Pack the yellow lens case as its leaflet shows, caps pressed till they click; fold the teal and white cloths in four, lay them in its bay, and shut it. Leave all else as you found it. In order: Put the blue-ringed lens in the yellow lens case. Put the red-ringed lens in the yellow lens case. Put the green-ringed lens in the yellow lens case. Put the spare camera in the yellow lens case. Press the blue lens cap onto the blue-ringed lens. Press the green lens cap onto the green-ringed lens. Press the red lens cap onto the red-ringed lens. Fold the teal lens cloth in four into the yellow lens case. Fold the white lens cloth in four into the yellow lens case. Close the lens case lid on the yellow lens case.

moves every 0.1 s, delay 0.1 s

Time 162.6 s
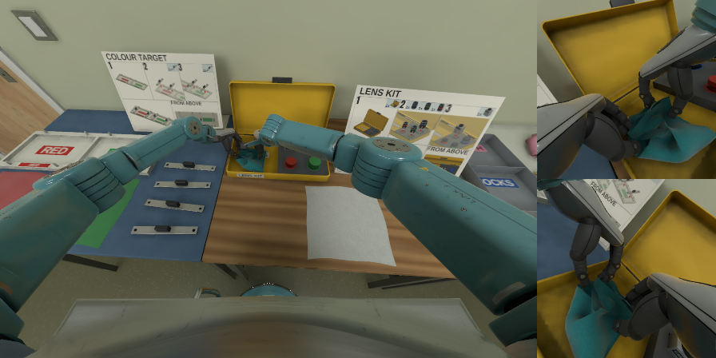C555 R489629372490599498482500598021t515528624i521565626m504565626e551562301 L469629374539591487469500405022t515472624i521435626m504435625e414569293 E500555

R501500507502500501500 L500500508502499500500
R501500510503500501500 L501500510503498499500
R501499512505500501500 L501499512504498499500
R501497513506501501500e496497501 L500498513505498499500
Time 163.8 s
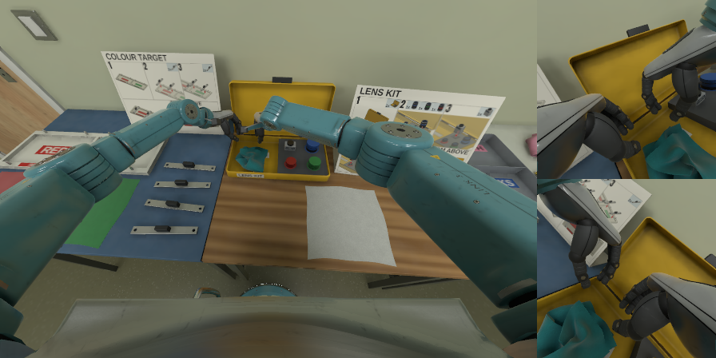C555 R490612379488599505482493598022t515528624i521565626m504565626e554553304 L469612381541591494471507404022t515472624i521435626m504435625e411560296 E500555

R500492495 L499493495
R500500499
hold
hold
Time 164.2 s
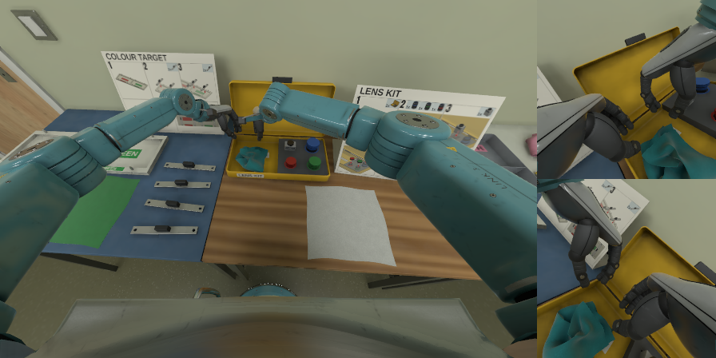C555 R490609376489599502482496598022t515528624i521565626m504565626e555552304 L469609379539591491470503405022t515472624i521435626m504435625e410559296 E500555

hold
R503500496t500495500i500505500m500505500 Lt500505500i500495500m500494500
R506501490t500492500i500508500m500508500
R511501482499501500500 Lm500496500
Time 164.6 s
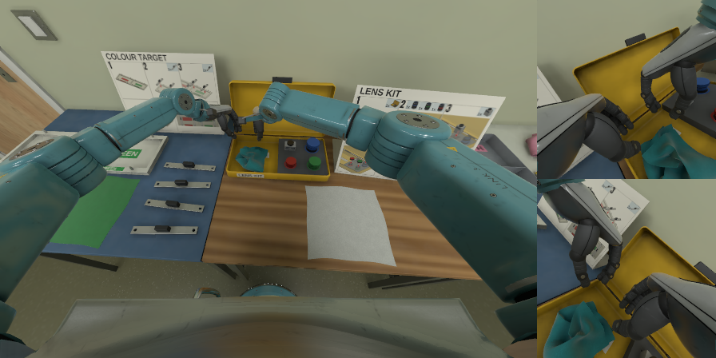C555 R490608375489599502482496598027t515526624i521568626m504568626e558552304 L469609379539591491470503405027t515474624i521432626m504432625e410559296 E500555

R516502473e532499499
R521502464499501500500t500499500
R524502457499501500500 L501500499
R526503454499502500500 L504502497500501502500
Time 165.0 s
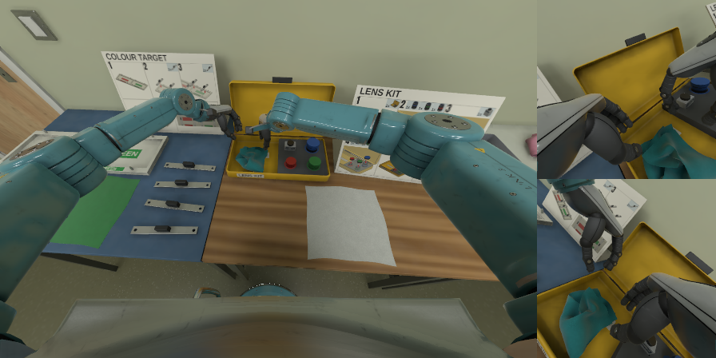C555 R498609363489599502483497599037t515521624i521573626m504573626e574553302 L469609379539591491470504405032t515477624i521430626m504430625e410559296 E500555

R527503453 L507505494502503506500
R527503454498502500500e537502487 L513511489504506512500
R528505454e535501485 L518516484506508517500
R528509455498502500500e533504483 L521520481506509520500
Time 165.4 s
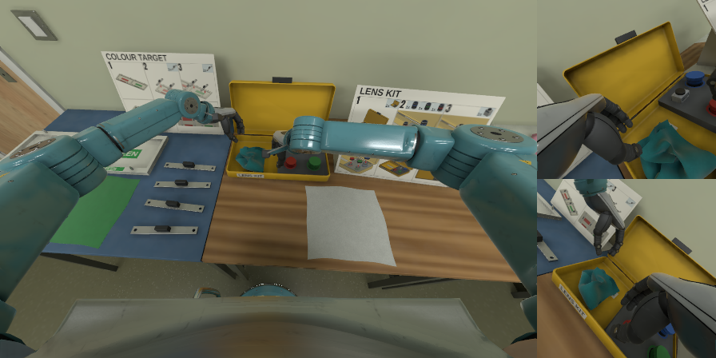C555 R509610343488599501486497599037t515521624i521573626m504573626e590554296 L472612375527596493464503407032t515477624i521430626m504430625e411558297 E500555

R529514456e531508480 L521521481506508520500
R529519459498502500500e530510478 L516520486505506515500
R529522461e528510476 L510518492503504509500
R529522462499502500500e527510474 L504518496501502504500
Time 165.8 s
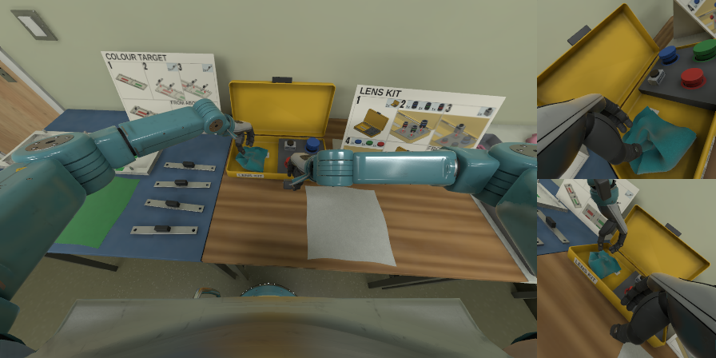C555 R521616325488599500489499599037t515521624i521573626m504573626e603558287 L479621369503600499454501411032t515477624i521430626m504430625e415559298 E500555

R528522463499502500500e525509473 L502517498
R524520468 L500514499
R519516475499501500500 L500511500
R512510484
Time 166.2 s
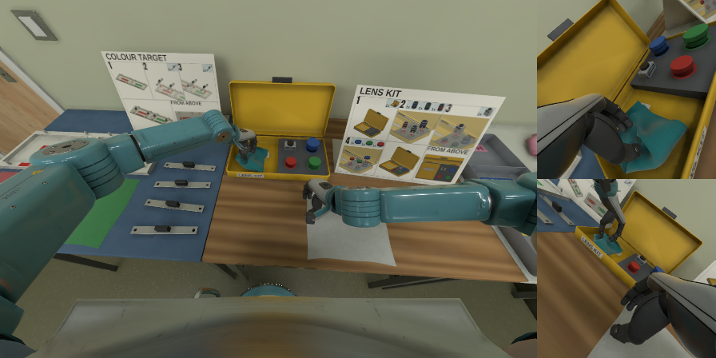C555 R532625311488599500491499600037t515521624i521573626m504573626e613562276 L479627368500600499453500412032t515477624i521430626m504430625e417562298 E500555

R507505491 L500502500
R503503496
R501502498
hold
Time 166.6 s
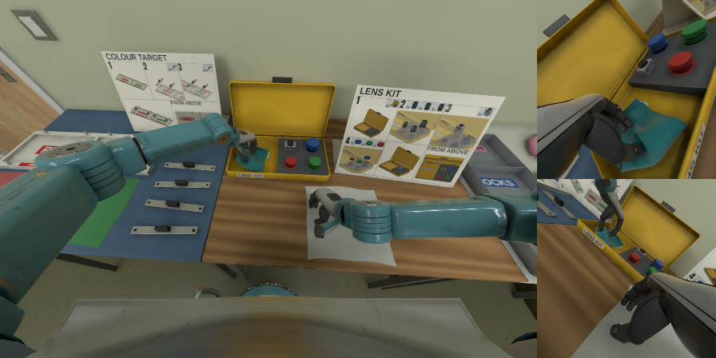C555 R535627307488599499492500600037t515521624i521573626m504573626e614562274 L479629368500600500453500412032t515477624i521430626m504430625e417562298 E500555

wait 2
L500501500
hold
L500502500
hold
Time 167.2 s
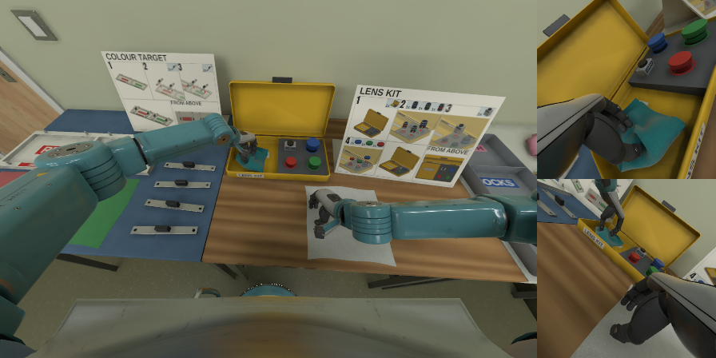C555 R535627307488599499492500600037t515521624i521573626m504573626e614562274 L479629368501600500453500412032t515477624i521430626m504430625e417562298 E500555

L500502500
L500502500
L500502500500502501500t500503500i500497500m500497500
L499502499500503501500
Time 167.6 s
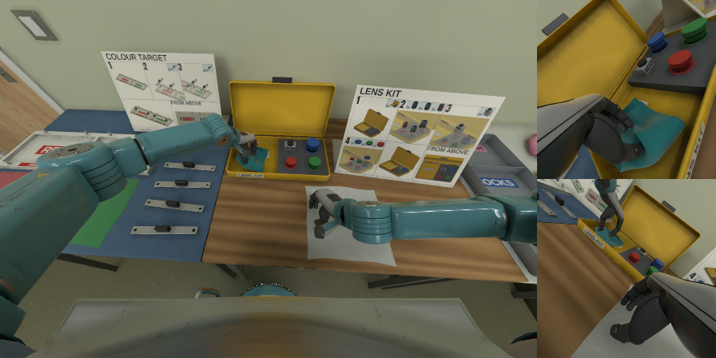C555 R535627307488599499492500600037t515521624i521573626m504573626e614562274 L479630368500600500453500412032t515477624i521430626m504429625e418563298 E500555

L498502498500504500500t500505500i500495500m500496500
L497502498500504500500m500497500
L497502498500504500500t500504500i500496500m500496500
L497502498500504500500t500504500i500497500
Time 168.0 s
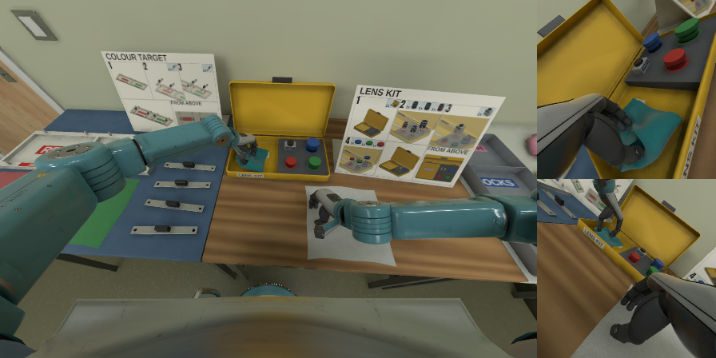C555 R535627307488599499491500600037t515521624i521573626m504573626e614562274 L479630368500600500448500415042t515481624i521425626m504425625e417563297 E500555

L497502498500503500500t500504500i500496500m500496500
L497502498500503500500t500505500i500496500m500496500
L497502498500503500500t499506500i500496500m500496500
L498502498t499507500i500496500m500496500
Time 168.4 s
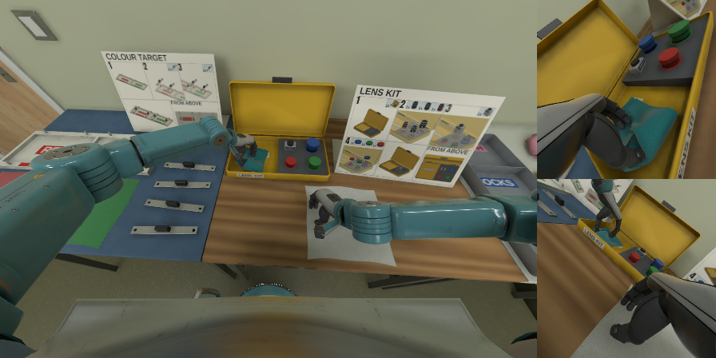C555 R535627307488599499491500600037t515521624i521573626m504573626e614562274 L477631367500600500444500417051t516486624i521420626m504420625e415563297 E500555

L498501498500502500500t499506500i500496500m500496500
L498501497500502500500t500505500i500496500m500496500
L498501498500502500500i500495500m500496500
L498501498500502500500t500503500i500495500m500496500
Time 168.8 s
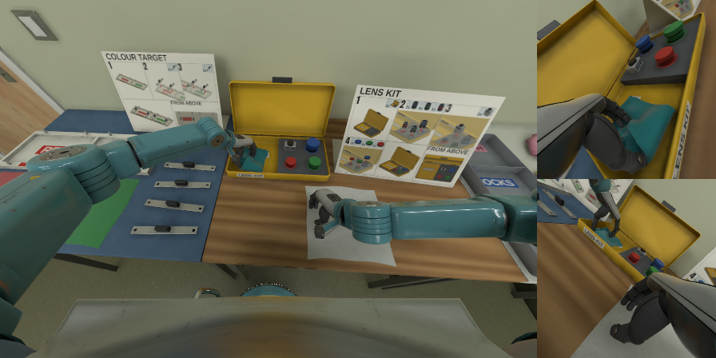C555 R535627307488599499491500600037t515521624i521573626m504573626e614562274 L477631366500600500441500419063t515493624i521415626m504415625e414563296 E500555

L497501498500502500500t500504500i500494499m500495500
L497501498500502500500t500504500i500494499m500494500
L498501498t500504500i500494499m500493500
L498501498500501500500t500504500i500496500m500493500
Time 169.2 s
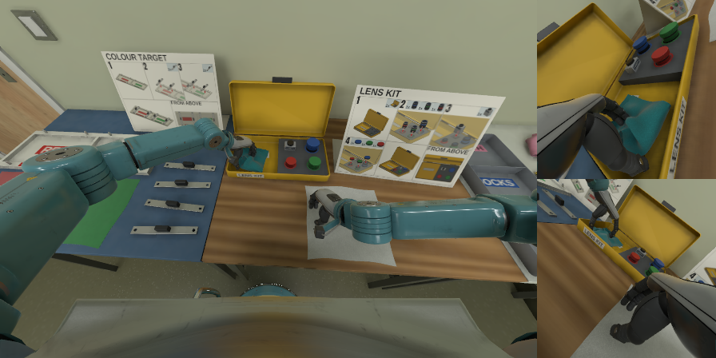C555 R535627307488599499492500600037t515521624i521573626m504573626e614562274 L475632365500600500439500421073t515497624i521408625m504409625e413563296 E500555

L498501498500501500500i500499501
L499501499m500497500
L500501500i500501500
hold
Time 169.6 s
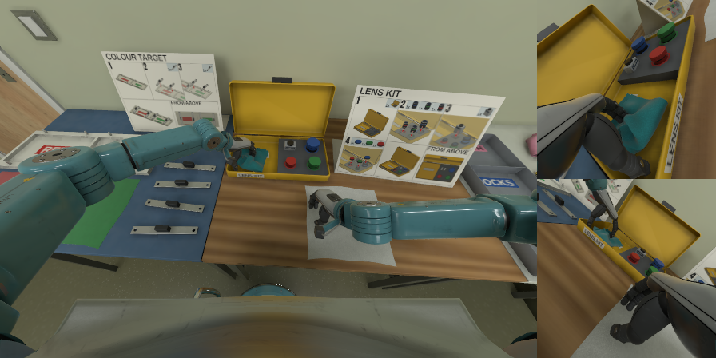C555 R535627307488599499492500600037t515521624i521573626m504573626e614562274 L475632364500600500438500421081t515501624i521406626m504404625e412563295 E500555

hold
L500496500m499500500
L500490500m500501500
L500479501
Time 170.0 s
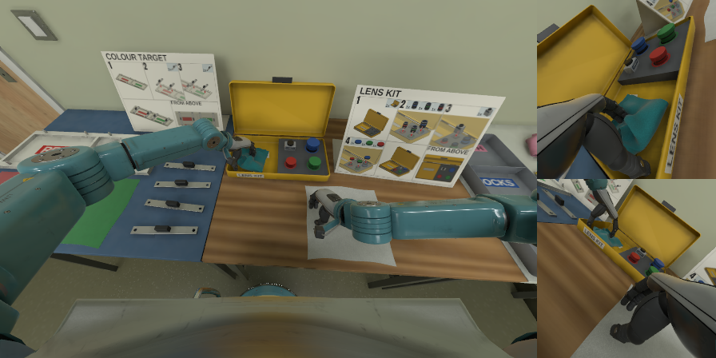C555 R535627307488599499492500600037t515521624i521573626m504573626e614562274 L475630364500600500438500421081t515501624i521406625m504404625e411562295 E500555

L500470499t500503500i500497500m500499500
L503463493499500499500t500508500i500491500m500493500
L506462486498499498500t500511499m500489500
L512473472497497496500i500493499
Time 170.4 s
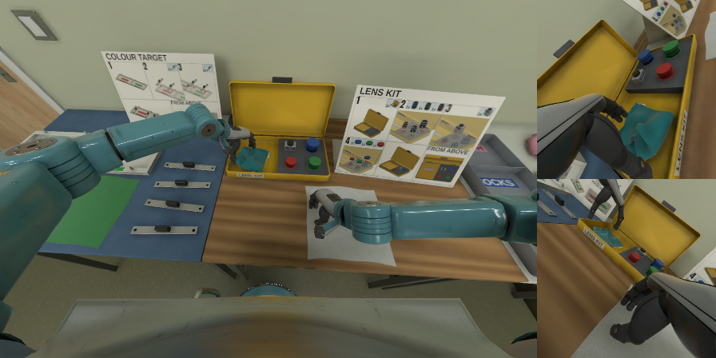C555 R535627307488599499491500600037t515521624i521573626m504573626e614562274 L476616361501600499439500421096t515509624i521397625m504398625e407557295 E500555

L517488460496496494500e484498492
L520497454495495493500
L521499453495495493500
L522500453495495493500
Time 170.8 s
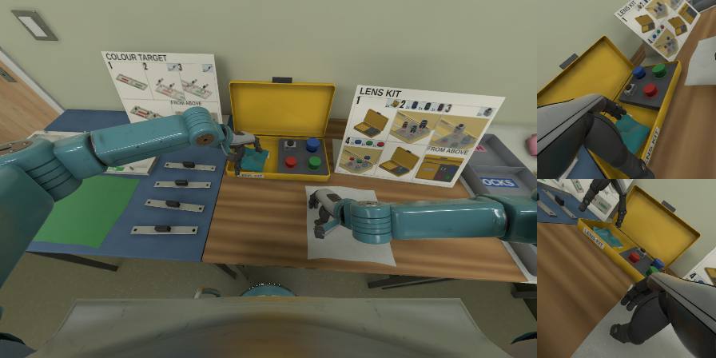C555 R535627307488599499491500600037t515521624i521573626m504573626e614562274 L485612343511599494444501417096t515512623i521395624m504394625e401558292 E500555

L523502455494494492500
L524505458494494491500
L525506461494494491500e504518494
L523506467495494492500
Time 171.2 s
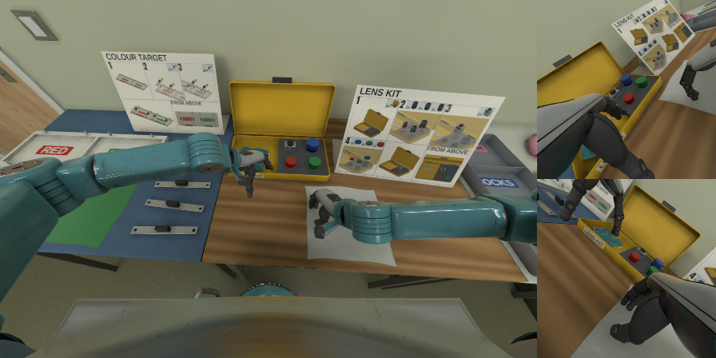C555 R535627307488599499492500600037t515521624i521573626m504573626e614562274 L494614327522597489451501413096t515512623i521395624m504394625e401564289 E500555

L518506475496495494500
L512504484497497496500
L506502491498499498500
L502501496499500499500
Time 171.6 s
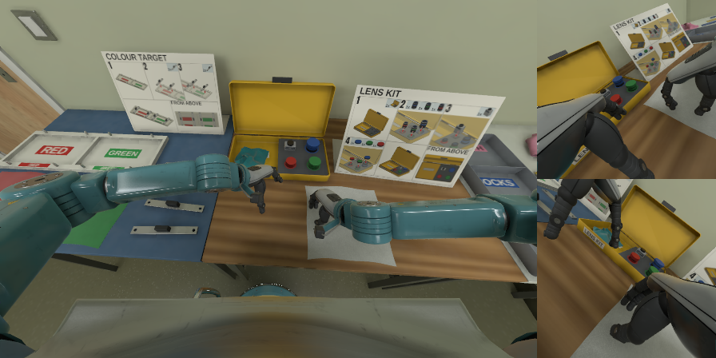C555 R535627307488599499492500600037t515521624i521573626m504573626e614562274 L501615317531594485457500410096t515512623i521395624m504394625e403571287 E500555

L501501499
hold
hold
L500500499
hold
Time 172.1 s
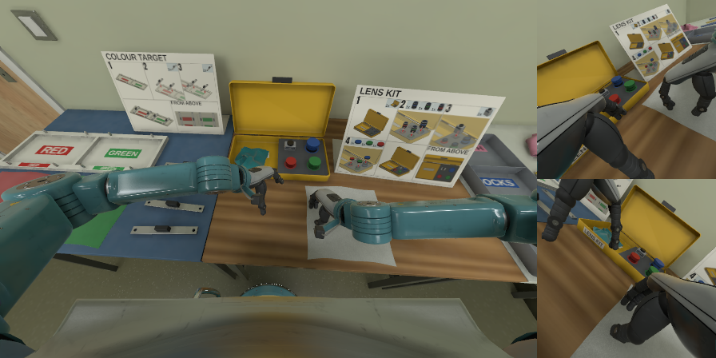C555 R535627307488599499492500600037t515521624i521573626m504573626e614562274 L501616316531594485457500410096t515512623i521395624m504394625e403571287 E500555

L500500500
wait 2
R500503500
R501507500
R501512500
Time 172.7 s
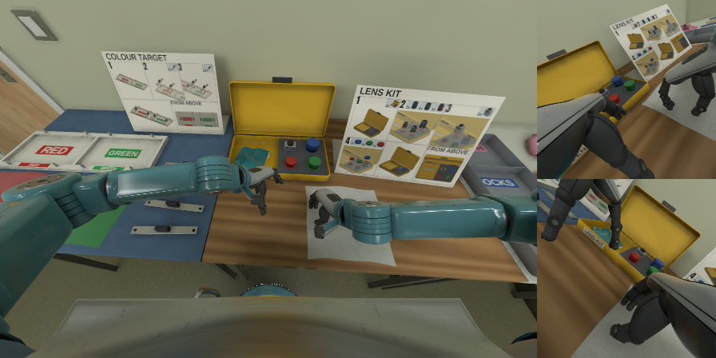C555 R535628307488599499491500600037t515521624i521573626m504573626e614563274 L501616316531594485457500410096t515512623i521395624m504394625e403571287 E500555

R500514501
R499513500
R500509500
R501505500
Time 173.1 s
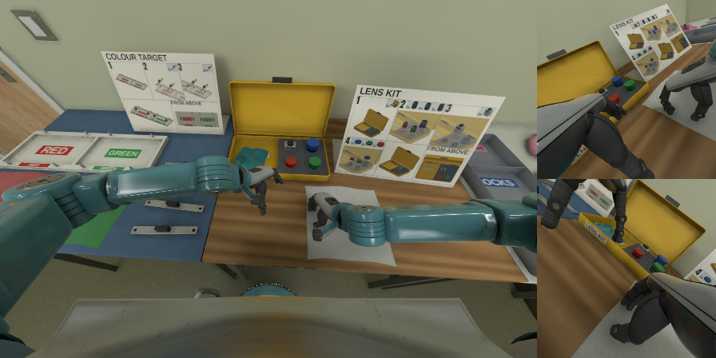C555 R535633307488599499491500600037t515521624i521573626m504573625e613565273 L501616316531594485457500410096t515512623i521395624m504394625e403571287 E500555

Rm500501500
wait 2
Rm499501501
R500503499t500503500i500496500m499499501
Rt500505500i500494500m500497501
